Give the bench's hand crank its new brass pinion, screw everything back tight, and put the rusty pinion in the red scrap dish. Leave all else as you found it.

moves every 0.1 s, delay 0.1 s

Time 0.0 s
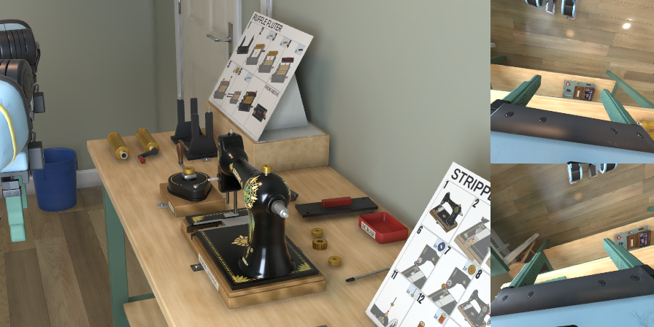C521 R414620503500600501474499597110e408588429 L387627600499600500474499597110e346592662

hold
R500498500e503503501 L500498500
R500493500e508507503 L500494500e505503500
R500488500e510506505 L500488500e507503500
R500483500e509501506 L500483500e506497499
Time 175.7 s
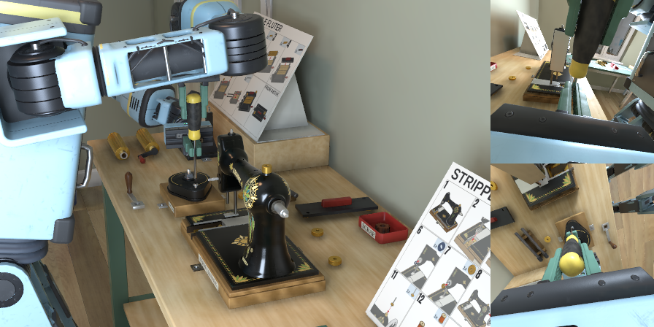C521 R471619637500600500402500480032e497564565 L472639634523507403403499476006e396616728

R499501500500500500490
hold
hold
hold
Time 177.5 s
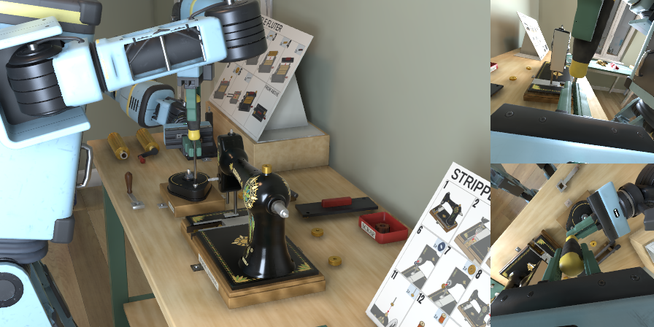C521 R471619637500600500533500594032e496558564 L471639635524506403403500476006e395616728

R499502500499555499500e497490502
R500502500499554500500
R500502500499555500500
R500502500499555500500
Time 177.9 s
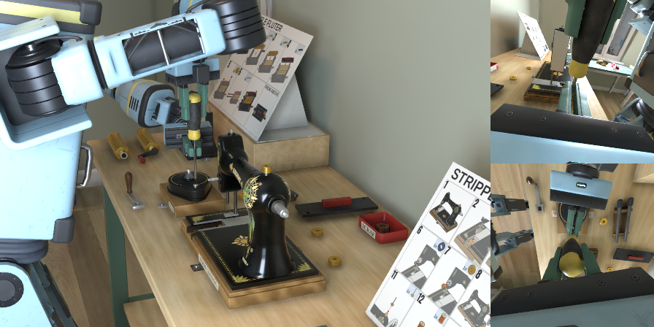C521 R471619637500600500592500539032e495554565 L471639635524506403403500476006e395616728

R499502500500555499500
R499502500499555499500e496488502
R500502500499555500500
R500502500499555500500
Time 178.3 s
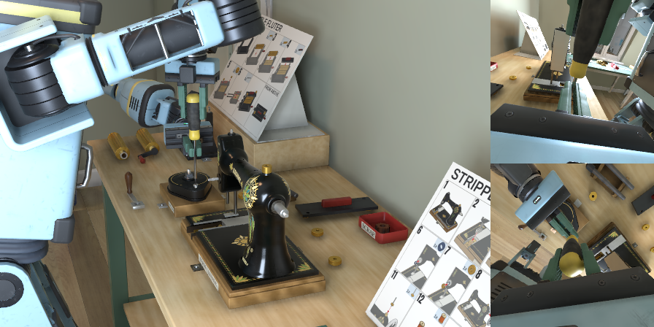C521 R471619637500600500591500458032e493549565 L472639635524507403403499476006e395616728

R500502500500554500500
R500502499500555500500e494487502
R500502500500555500500
R500502500499555500500
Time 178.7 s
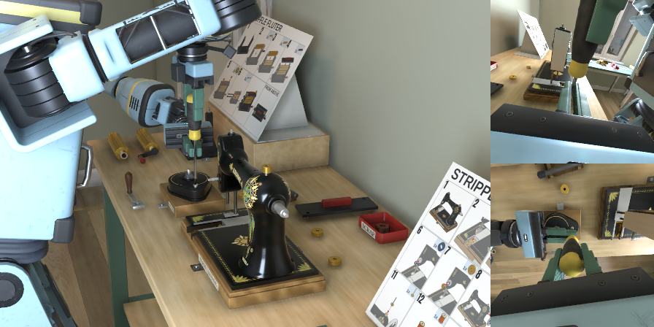C521 R471619637500600501530500405032e491544566 L472639635524507403403499476006e396615727

R500502500499555500500
R500503499499555500500
R500503499499554500500e491484505
R500503499499551500511
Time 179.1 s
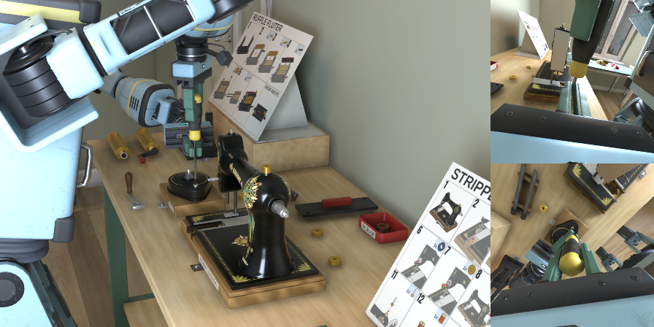C521 R471619637500600500449500414032e488538567 L472639635524507403403499476006e396615728

R499502500499532500500
hold
hold
R500500500500496500500 L500500500
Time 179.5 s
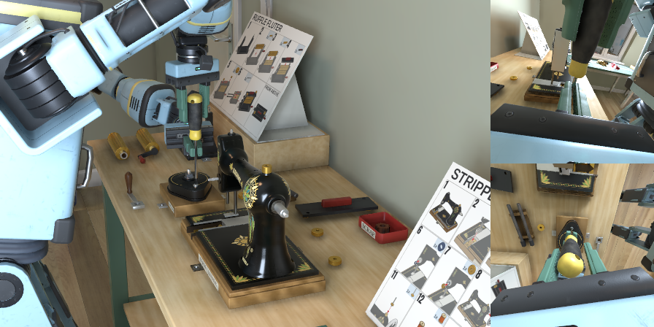C521 R471620637500600500421500439043e486536568 L472639635524507403403500476006e396616728

R500500500500477500500
R501500500500456500500
R501501500501447500500
R500500500501446500500
